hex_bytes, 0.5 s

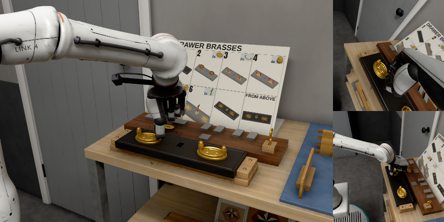R -34 411 853, 0 100 0, -4 0 100, 0, tips 23 51 155, 26 79 156, 9 63 102, -14 58 91, -31 57 82. Base. Camera 471, -1 37 93, 100 3 0

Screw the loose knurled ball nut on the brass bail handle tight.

800800800800800800F7C78A78981983486681B800800800800800800800800800800800800
